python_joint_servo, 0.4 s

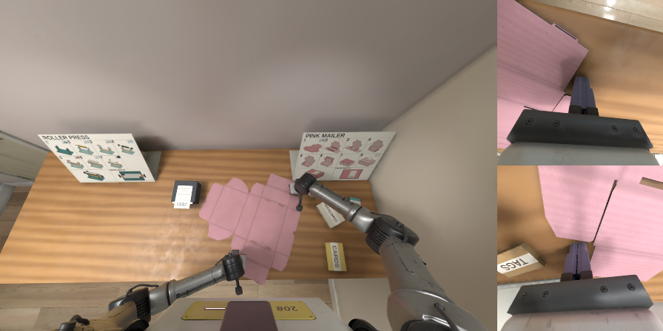R joints 26 35 -67 77 43 -62 42, 411 -257 12, 0 0 -100, -1 100 0, 0. L joints -10 23 -69 102 -2 -77 72, 87 59 12, 0 0 -100, -1 100 0, 0. Torso joints 684. Base. Head 0 69. Camera 216 0 907, 36 0 -93, 0 -100 0
right.servo_j([0.455, 0.619, -1.173, 1.338, 0.756, -1.081, 0.734])
right.gripper.move(0.000)
left.servo_j([-0.172, 0.397, -1.212, 1.774, -0.029, -1.347, 1.259])
left.gripper.move(0.000)
torso.move(0.684)
base.move(0.000, 0.000, 0.000)
head.move(-0.002, 1.198)

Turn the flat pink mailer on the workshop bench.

right.servo_j([0.355, 0.719, -1.171, 1.496, 0.693, -1.066, 0.817])
right.gripper.move(0.005)
left.servo_j([-0.176, 0.479, -1.181, 1.816, 0.011, -1.307, 1.239])
